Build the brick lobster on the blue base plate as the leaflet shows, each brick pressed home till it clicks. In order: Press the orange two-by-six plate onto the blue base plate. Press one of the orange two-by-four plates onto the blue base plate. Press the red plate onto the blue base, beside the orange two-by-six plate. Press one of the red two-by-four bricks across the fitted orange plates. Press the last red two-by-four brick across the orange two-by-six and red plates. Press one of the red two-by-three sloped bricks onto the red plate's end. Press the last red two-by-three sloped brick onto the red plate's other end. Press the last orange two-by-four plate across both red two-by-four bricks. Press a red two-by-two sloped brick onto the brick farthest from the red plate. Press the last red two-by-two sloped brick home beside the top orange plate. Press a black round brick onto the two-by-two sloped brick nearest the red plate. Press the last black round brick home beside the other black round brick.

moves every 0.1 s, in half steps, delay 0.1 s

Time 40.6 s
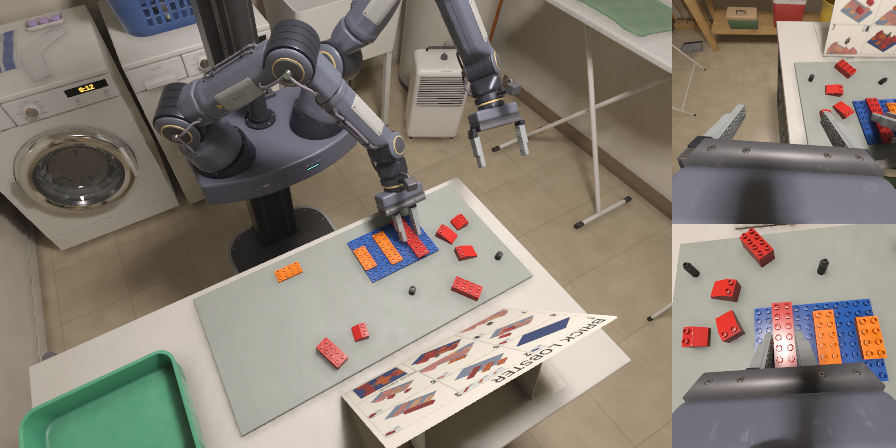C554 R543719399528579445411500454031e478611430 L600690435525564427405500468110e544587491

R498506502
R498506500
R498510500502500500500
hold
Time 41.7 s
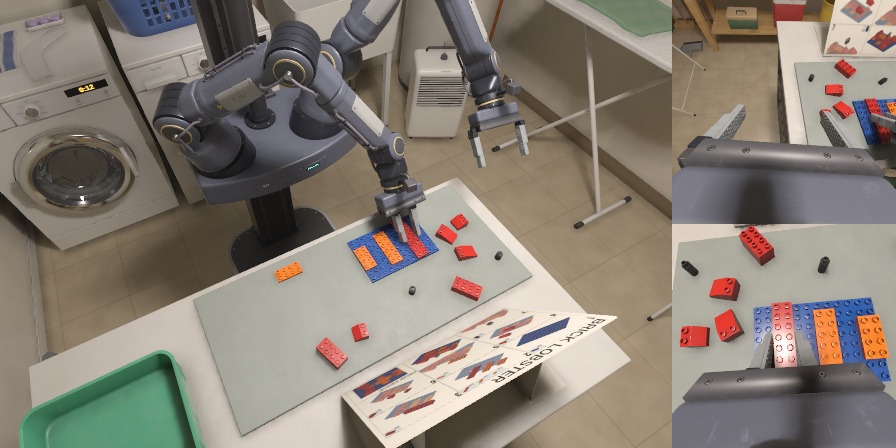C554 R543720399528579445411500454031e478612429 L600690435525564427405500468110e544587491

hold
hold
R498500500
R496498500
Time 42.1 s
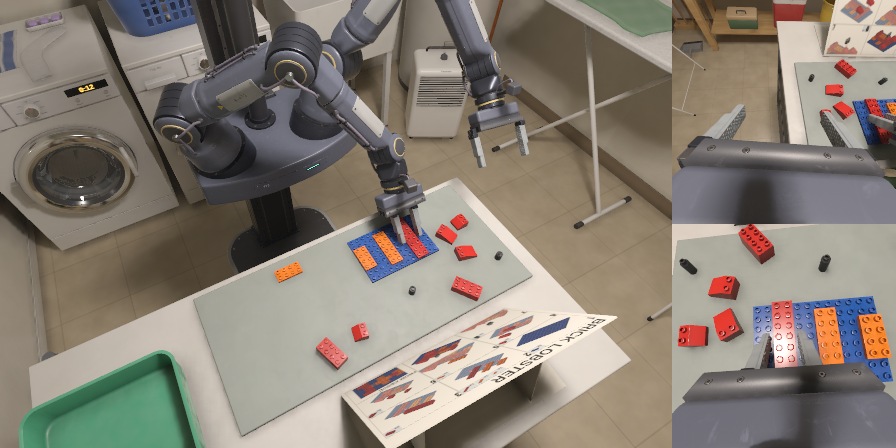C554 R543721399528579445411500454039e479612430 L600690435525564427405500468110e544587491

R496494500
R498486500
R498480502
R496480502
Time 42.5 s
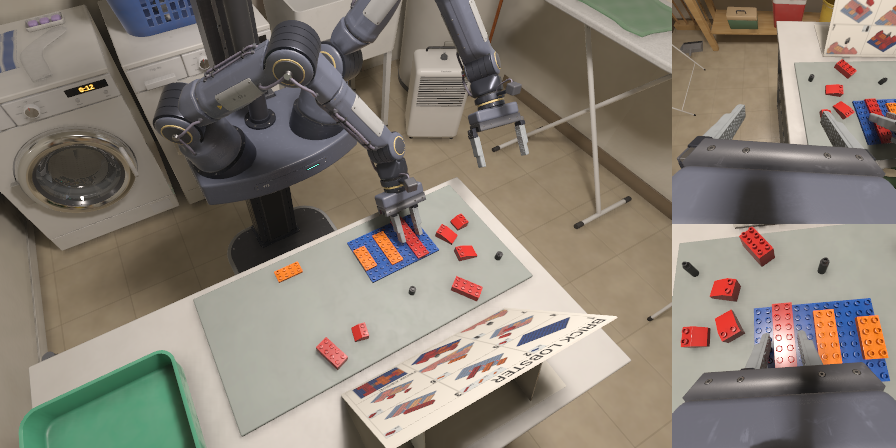C554 R543719399528579445411500454039e478611429 L600690435525564427405500468110e544587491

R496484500
R498492500
hold
hold
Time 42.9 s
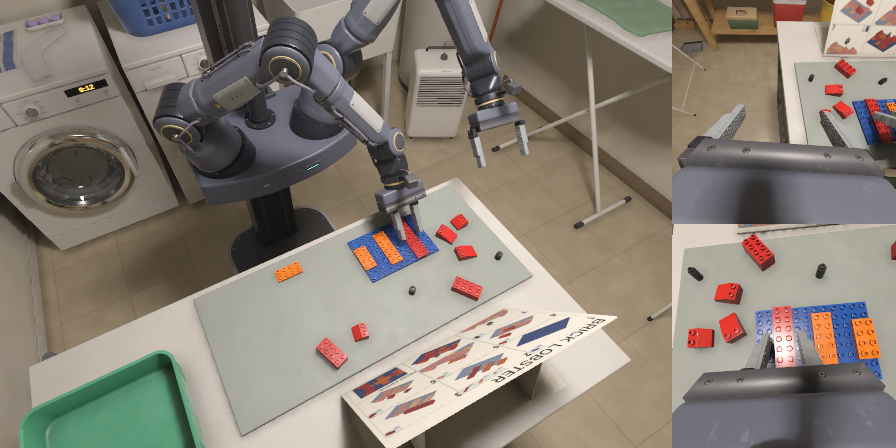C554 R543717399528579445411500454039e477609429 L600690435525564427405500468110e544587491

R498498502500500500475
hold
hold
hold
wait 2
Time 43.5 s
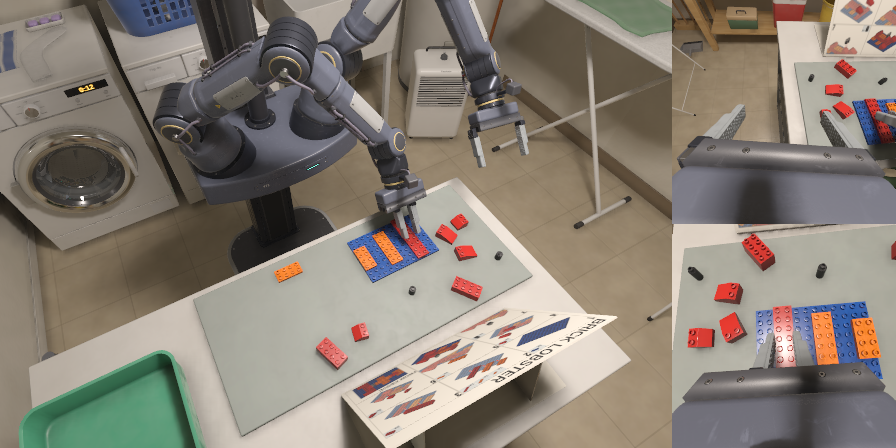C554 R543717399528579445411500454024e477609429 L600690435525564427405500468110e544587491

R498500500
R501498494492500495500
R505498486487500493500
R507498487485500492500
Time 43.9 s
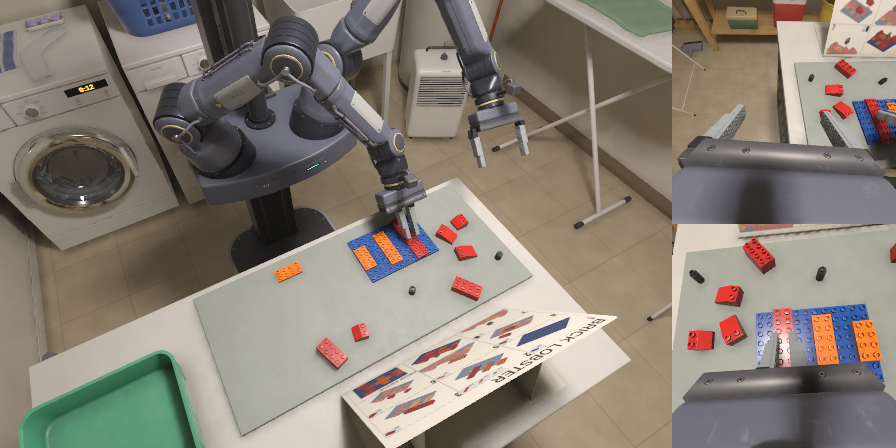C554 R543717399529577443411500454014e477610430 L600690435525564427405500468110e544587491

R506498484485500492500
R501504492490500495500
R498512498496500498500
R498520500e513518511
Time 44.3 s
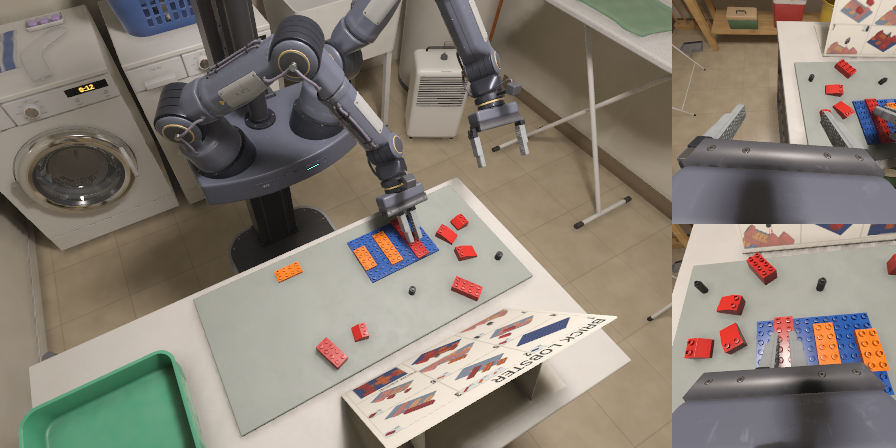C554 R545717396533570436411500454014e480612435 L600690435525564427405500468110e544587491

R498524500
R496532502
R496540502
R496538502
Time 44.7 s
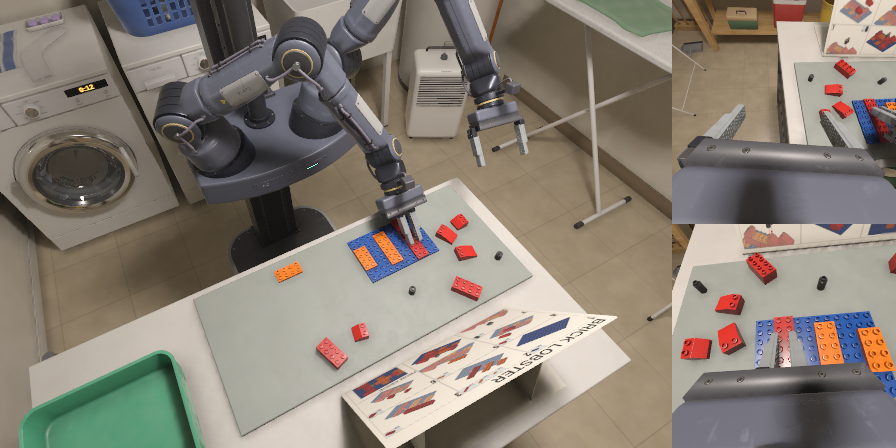C554 R545719396533568434411500455014e481614438 L600690436525564427405500468110e545587491

R496534502
R496520502
R496502502
R496490502
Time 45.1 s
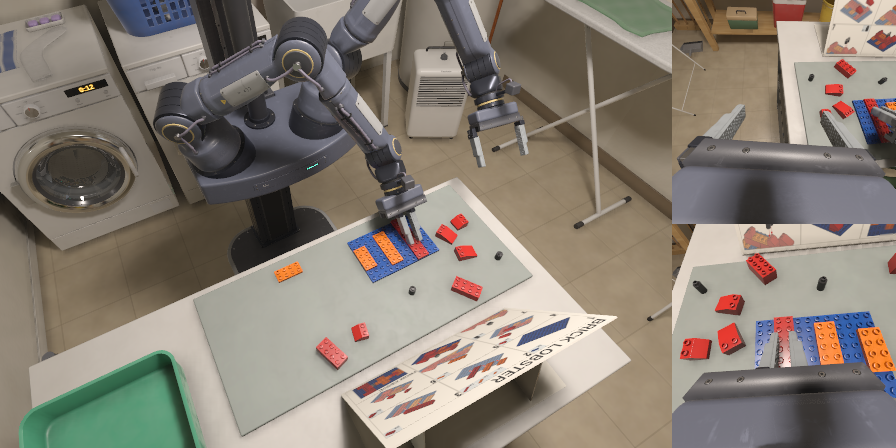C554 R545719396533568434411500455014e481615438 L600690436525564427405500468110e545587490

R493482507
R481484530
R473494549
R480502538
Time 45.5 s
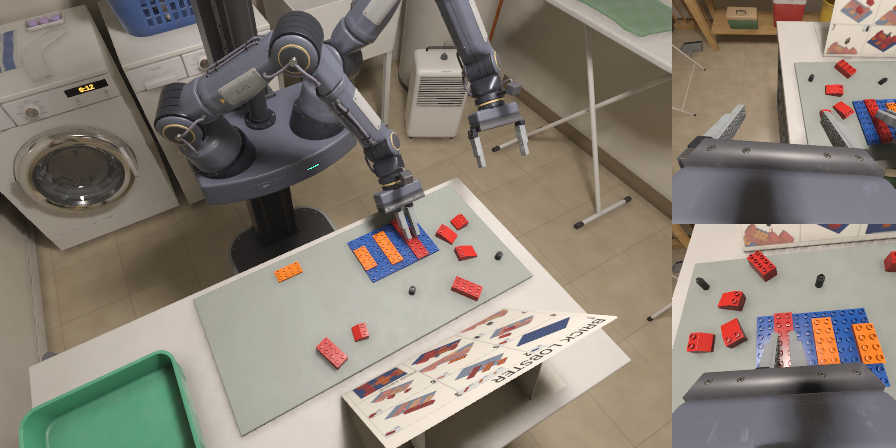C554 R543717398533569436411500454014e479611438 L600690435525564427405500468110e544587491

R491510513
R496522500
R498526498
R496530502
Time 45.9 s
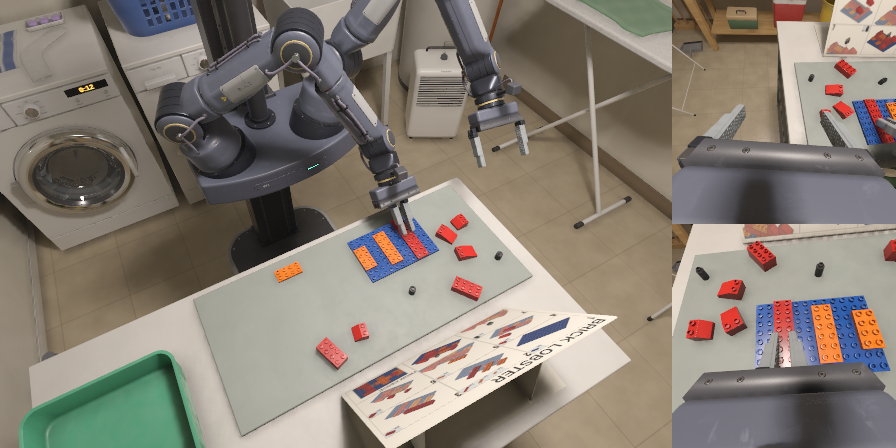C554 R541719403533569435411500454014e480612441 L600690435525564427405500468110e544587491

R496538502
hold
R496532502
R496518502
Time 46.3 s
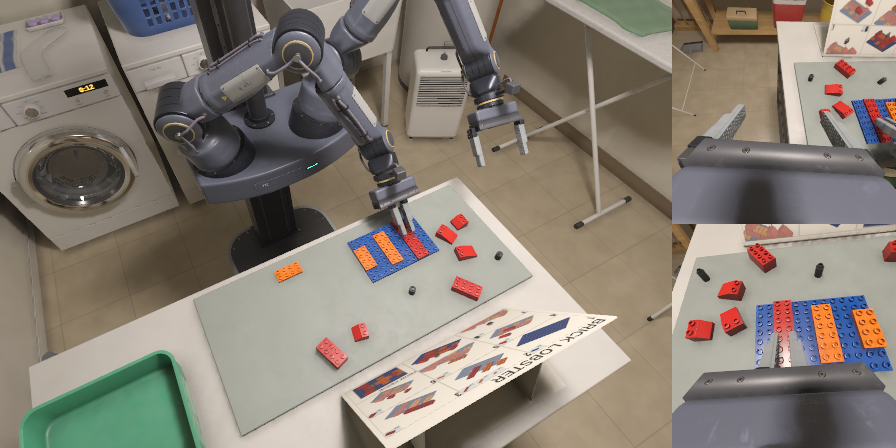C554 R541719403534567434411500455014e481613442 L600690436525564427405500468110e545587490

R496502502
R496498502
hold
hold
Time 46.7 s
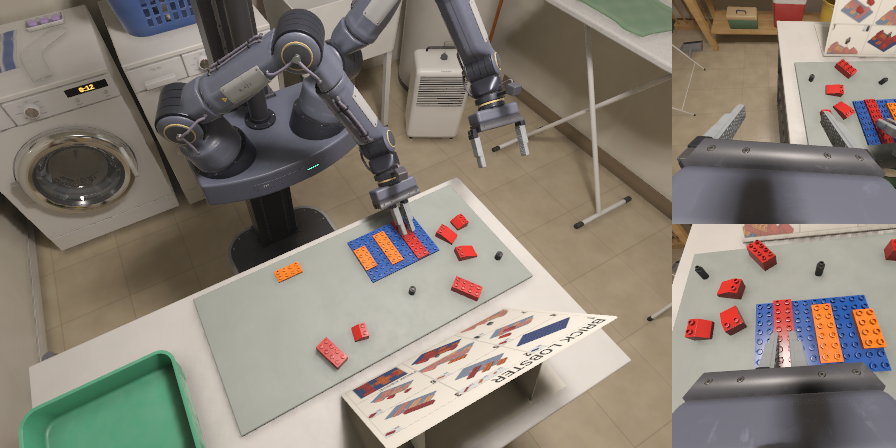C554 R541719403533569436411500454014e480612441 L601690435525564427405500468110e544587491

hold
hold
hold
R498484500500500500534
R503470494500498500500
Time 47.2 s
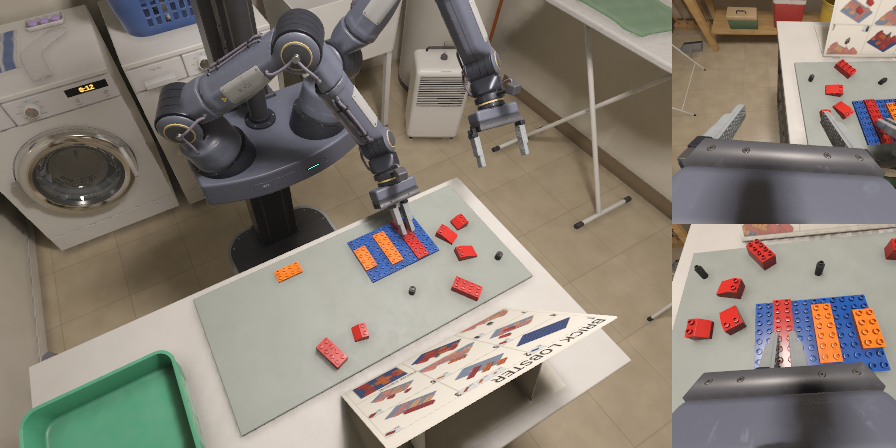C554 R541719403533570436411499454014e480612441 L600690435525564427405500468110e544587491

R517460474498488498500e485478488
R533458451496476498500
R545468438496470498500
R551480431496468496500
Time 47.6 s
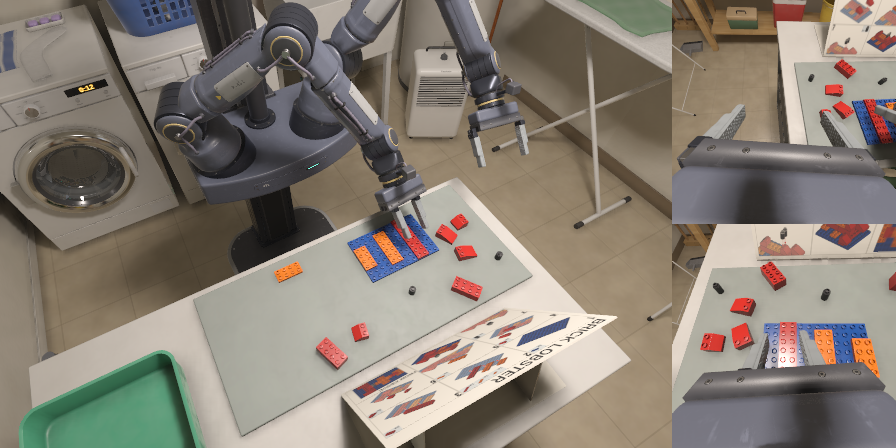C554 R547711396541568439417499444048e477607437 L600690435525564427405500468110e544587491

R552488429496468496500
R549494433496468496500
R551500433496466496500
R551508433496466496500
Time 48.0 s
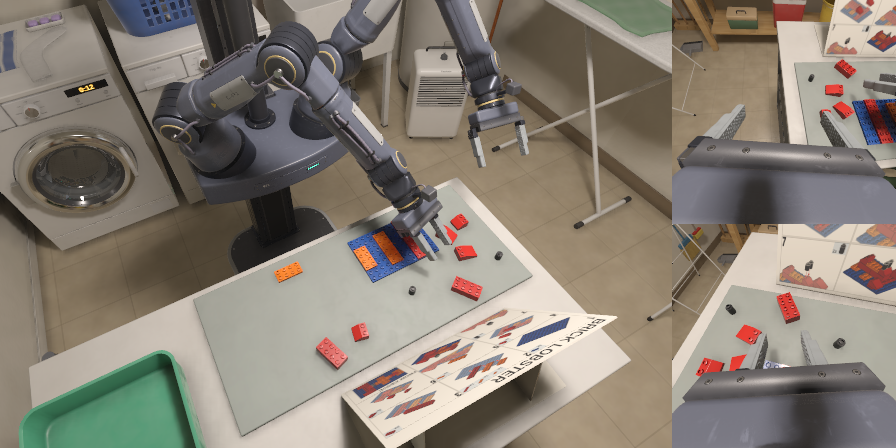C554 R558709380556565449433500426048e476610426 L600690435525564427405500468110e544587491

R547514436498468496500
R538518448498474496500
R524518466498484496500
R510516485
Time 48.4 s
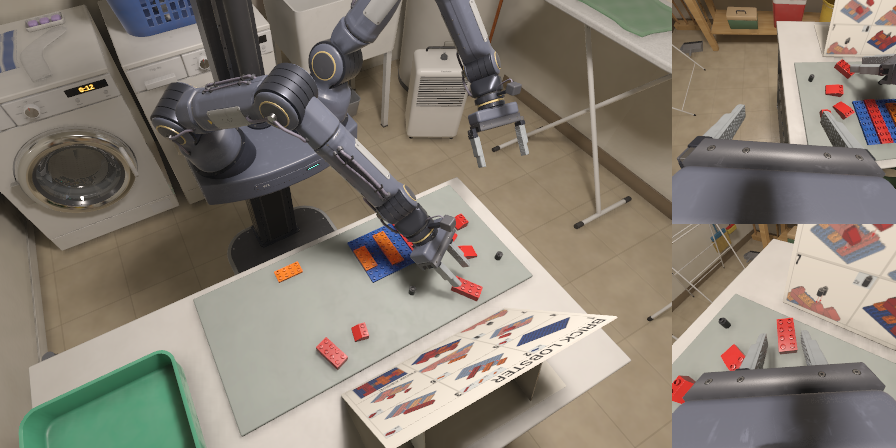C554 R568713367567563461451499413048e475619409 L600690435525564427405500468110e544587491

R502506498500498498500
R500500502
hold
hold
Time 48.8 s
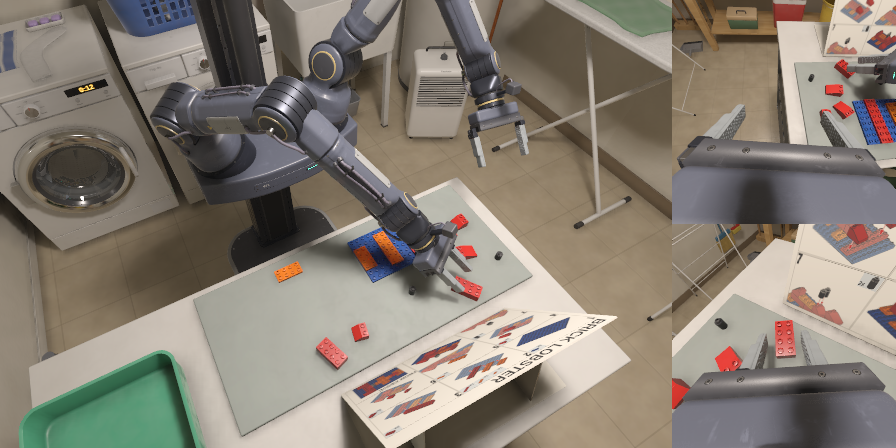C554 R569714366568563463452500412048e475623405 L600690436525564427405500468110e544587491

R508506497
R519516492500498500500
R519522492
R511524495
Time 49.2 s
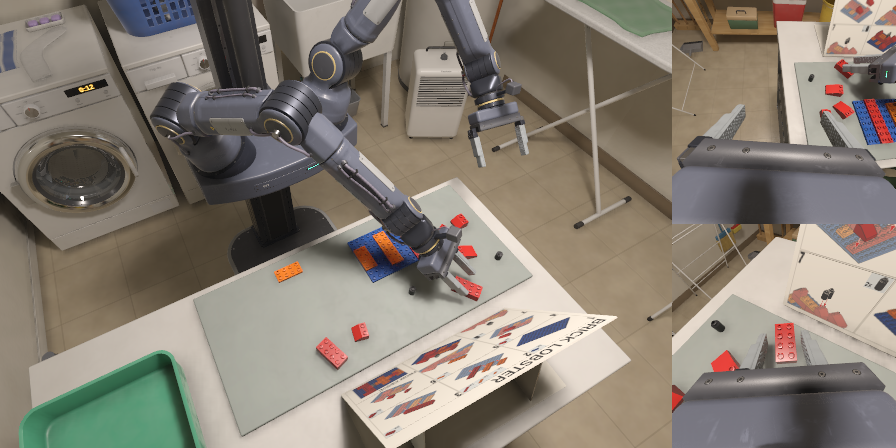C554 R572717365568563463453500412048e477626406 L600690435525564427405500468110e544587491

R504520496
R500512498
hold
hold
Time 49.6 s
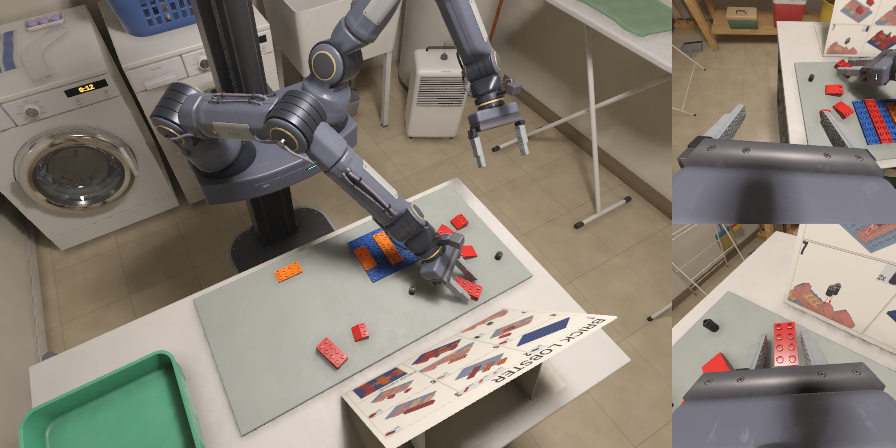C554 R573721364568563463453500412048e479631406 L600690435525564427405500468110e544587491

R496498502
hold
R496498500500500500460
R498498500500500500460
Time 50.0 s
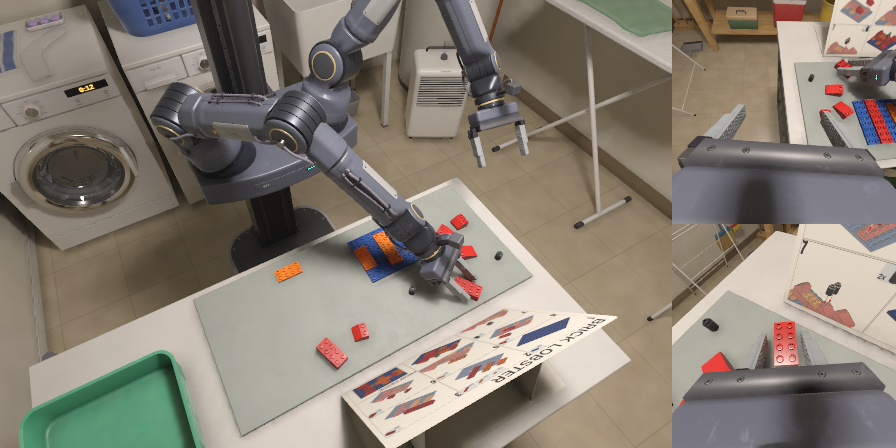C554 R573721364568563463453500412048e478631405 L600690435525564427405500468110e544587491

R498498502500500500460
hold
R496498502500500500462
hold
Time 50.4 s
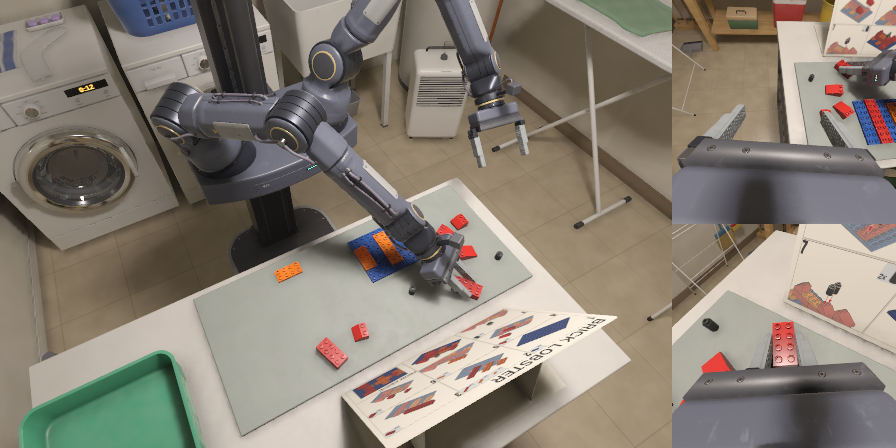C554 R573721364568563463453500412031e479631406 L600690435525564427405500468110e544587491

R496494500
R496482502
R489468505500496498500
R468458515500484500500
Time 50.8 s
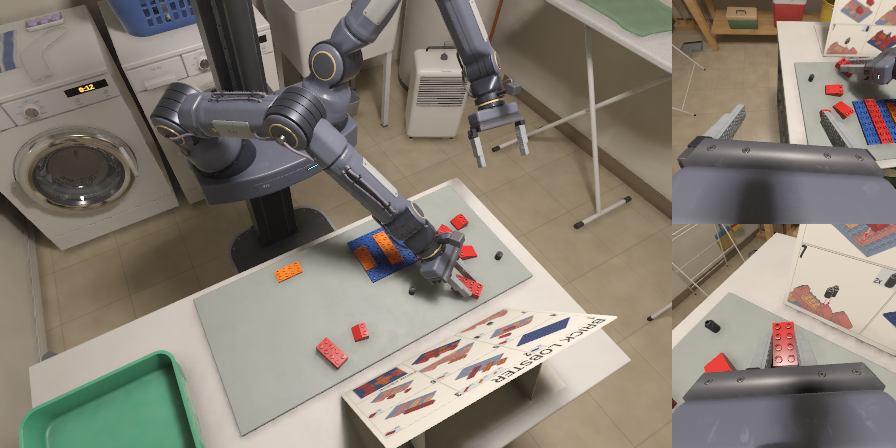C554 R573718364569563464453500412030e478629406 L600690435525564427405500468110e544587491

R447456525500472500500
R436462534500466500500
R434472537500464500500
R434482539500462500500
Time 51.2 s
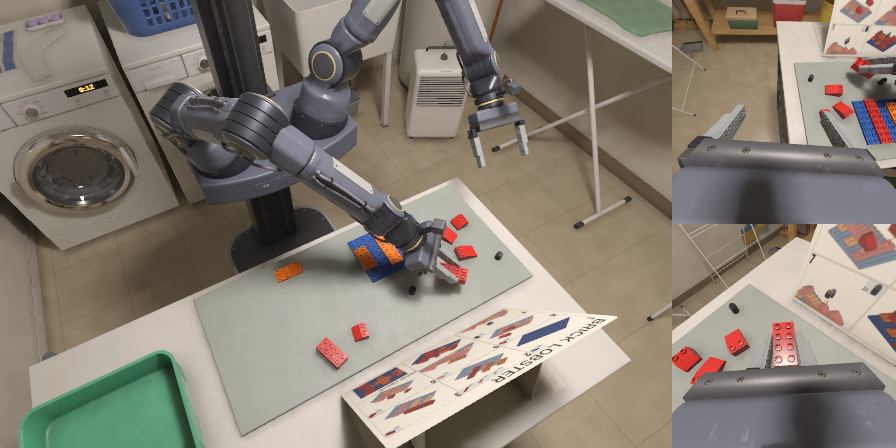C554 R564711369573563475468499405030e463621392 L600690435525564427405500468110e544587491

R432488537502462498500
R432492537502462498500
R432496537500462500500
R432500537500462500500
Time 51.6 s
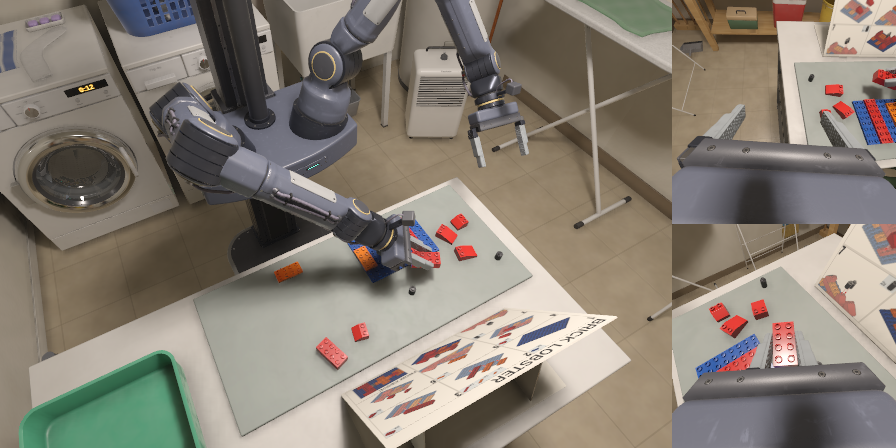C554 R548708378578563499499499400030e443621377 L600690435525564427405500468110e545587491

R430504537500462500500
R430508537500462500500
R432512537502462500500
R436518534502466500500
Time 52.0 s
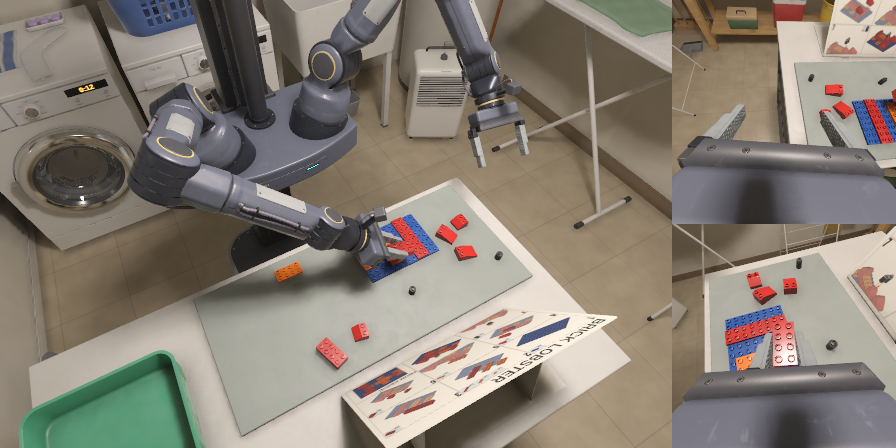C554 R533709386575563521527499404030e428624370 L600690435525564427405500468110e545587491

R443522530500470500500e458530482
R462522522500480500500
R481520510502490500500
R492512503500496500500
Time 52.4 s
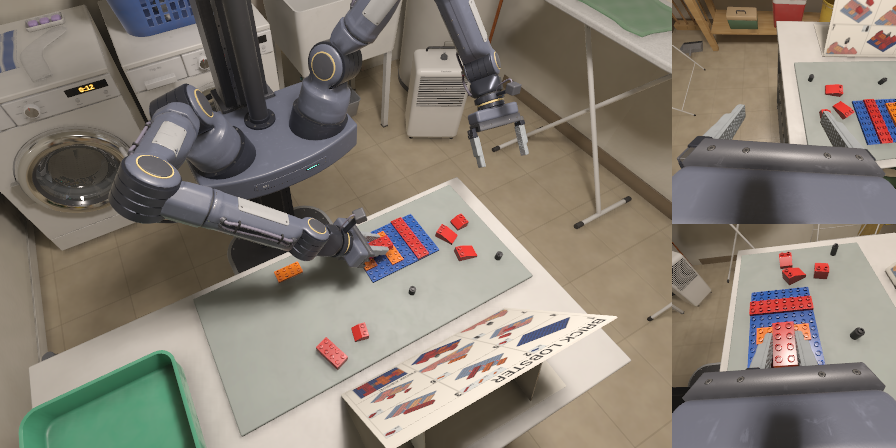C554 R523714391570563535545499411030e419630366 L600690435525564427405500468110e544587491

hold
hold
hold
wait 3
R498502500
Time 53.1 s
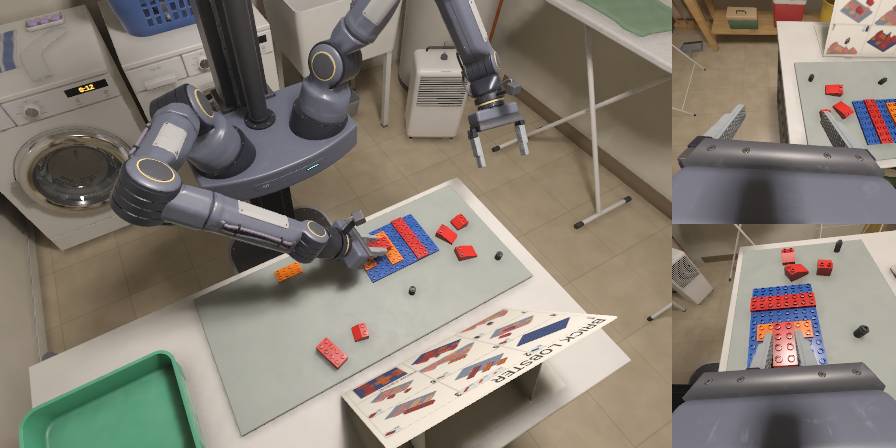C554 R522715391569563535546499411030e419631366 L600690435525564427405500468110e544587491

R500506500
R500506500
R498506502
R498508502
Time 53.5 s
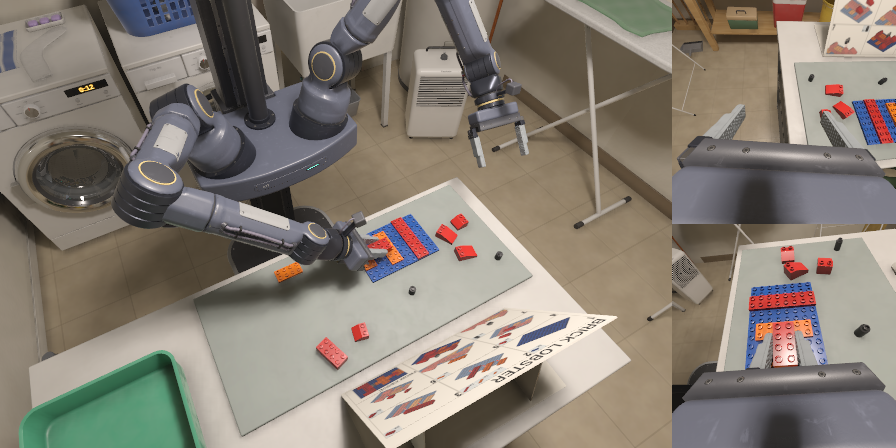C554 R523717391569563535546499411030e419632366 L600690435525564427405500468110e544587491

R498510502500498502500
R498514502
R498516502500500502500
R498512502
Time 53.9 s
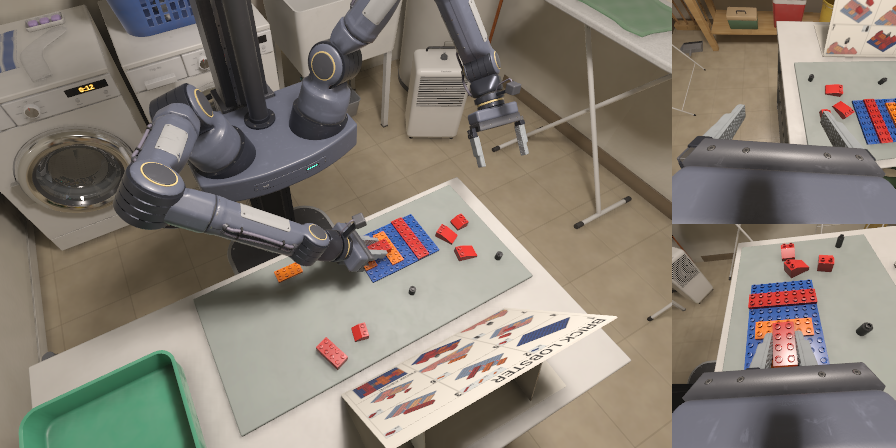C554 R523718391569563535546500411030e420633365 L600690435525564427405500468110e544587491

hold
R498506502
R498502502
R498500502
hold
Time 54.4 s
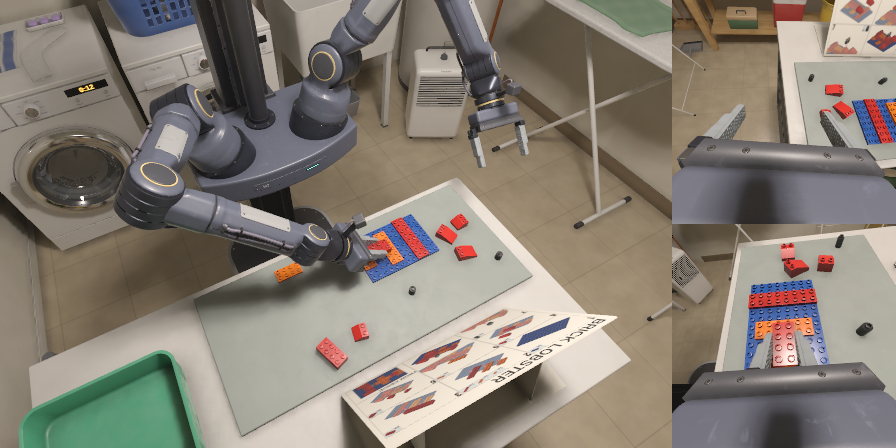C554 R523718391569563535546500411030e420633365 L600690435525564427405500468110e545587491

hold
R498500502500500500517
hold
hold
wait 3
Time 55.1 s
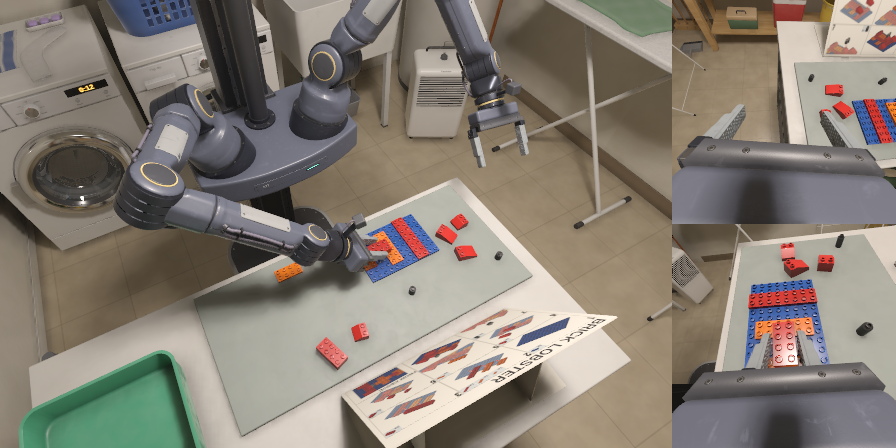C554 R523718391569563535546500411044e420633365 L600690435525564427405500468110e544587491

R498488502
R498472500
R493460489500506500500
R481454468500518500500
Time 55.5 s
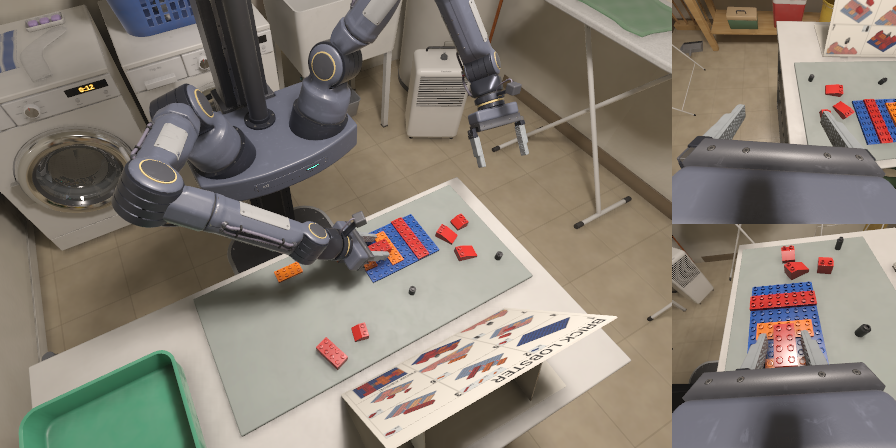C554 R523716391569563536546500411047e420631366 L600690435525564427405500468110e544587491

R471458449500530500500
R468472440500536500500
R468484438500536500500
R466488436500536500500
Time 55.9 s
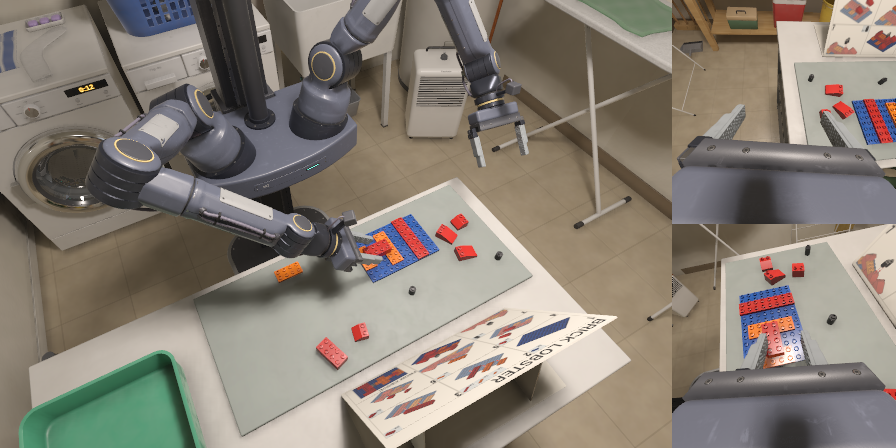C554 R519708383573563524531500405047e412622369 L600690435525564427405500468110e544587491

R466492438500536500500
R466494440500536500500
R466496438498536500500
R468498438498536500500
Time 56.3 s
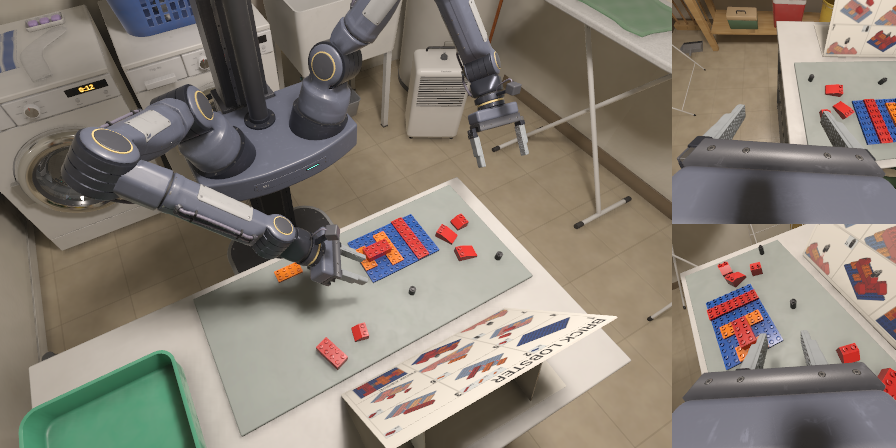C554 R511706367577564500500500400047e404619370 L600690435525564427405500468110e544587491

R466500436500538500500
R466502440500536500500
R466504438500536502500
R466504440500536502500e508490505
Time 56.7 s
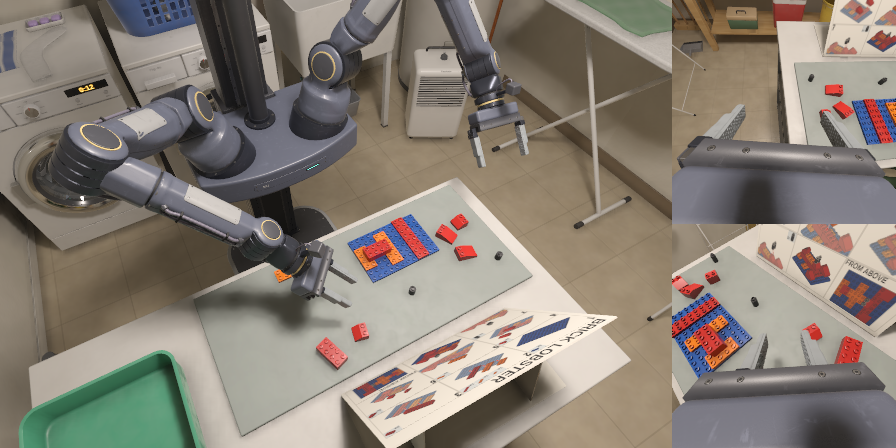C554 R503706353574564479472500404047e400618371 L600690435525564427405500468110e544587491

R466508438500538500500e508494501
R466512440500536500500e508504497
R468518442500534500500e509510495
R469522445500534500500e511518491
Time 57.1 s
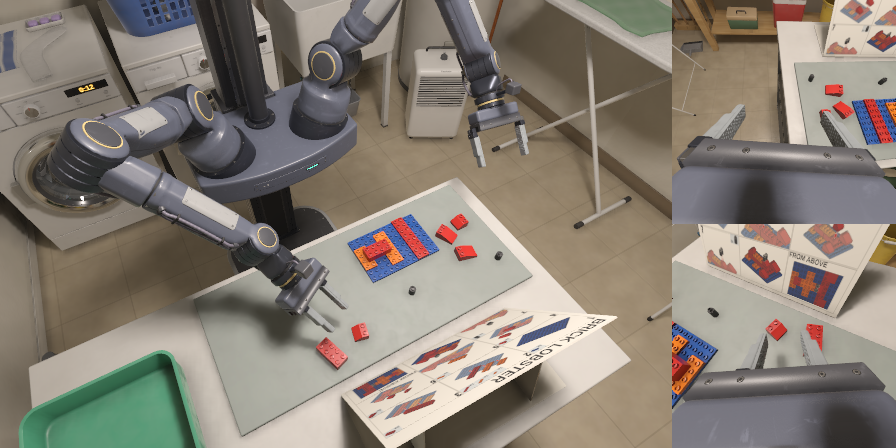C554 R496708339565564459447500415047e401617372 L600690435525564427405500468110e545587491

R474526457500528500500e509524487
R484524476500514500500
R493516491498506500500
hold
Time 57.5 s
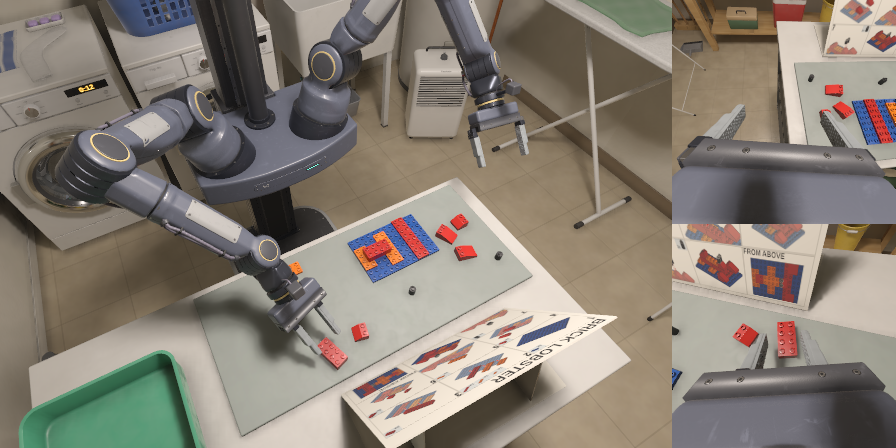C554 R491713330556564448432500427047e403621369 L600690435525564427405500468110e544587491

R500500502500500500500
hold
hold
R507506493
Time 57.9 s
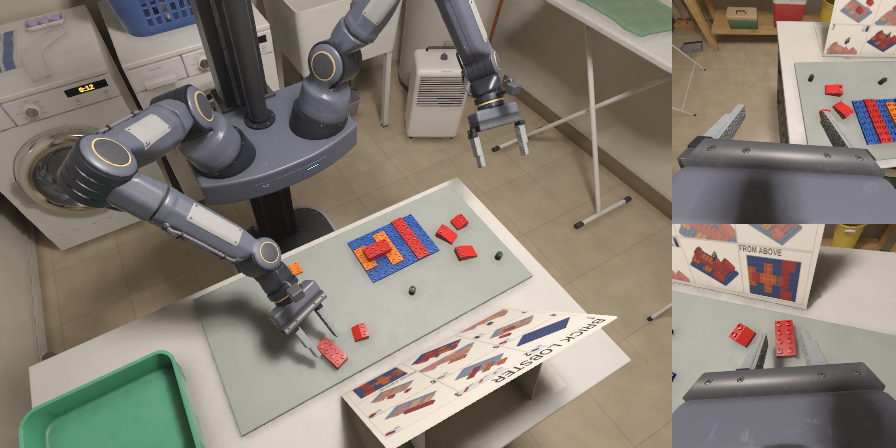C554 R491714330556564447431500427047e403622369 L600690435525564427405500468110e544587491

R516514486
R515522487
R509526493
R502520498
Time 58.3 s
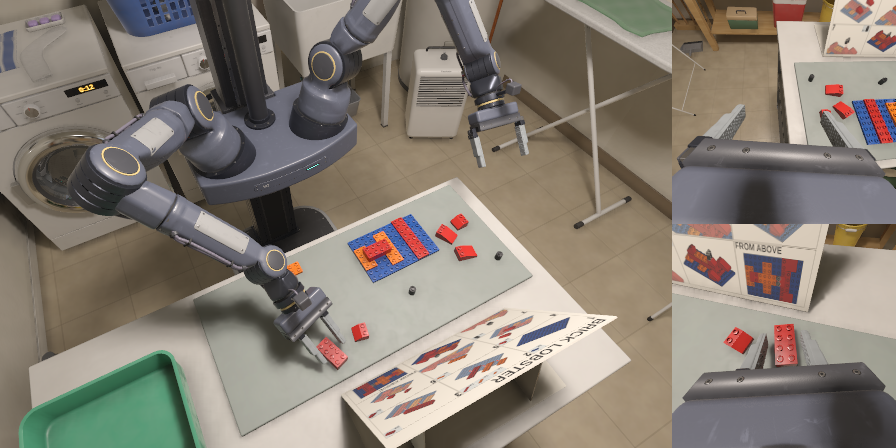C554 R494718327556564447431500427047e405625367 L600690435525564427405500468110e544587491

R498510500
R498504500
hold
hold
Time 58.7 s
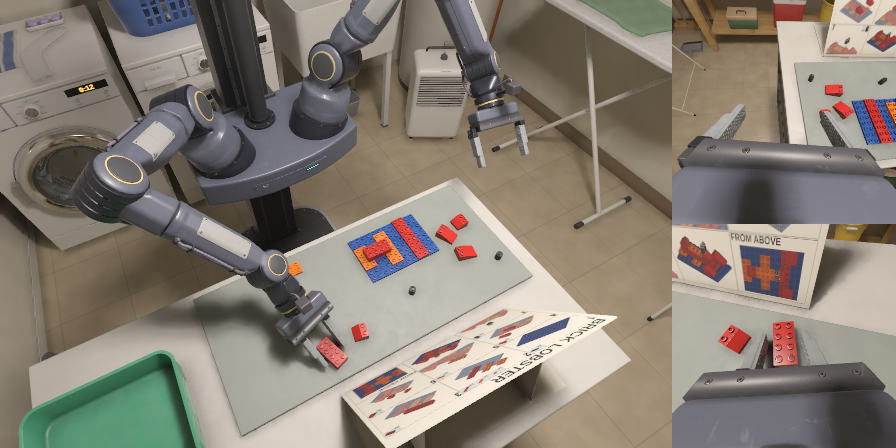C554 R495721326556564447431500427047e406629366 L600690435525564427405500468110e544587491

hold
R498498502500500500460
R498498502500500500460
R498498502500500500460
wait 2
R498500502500500500468
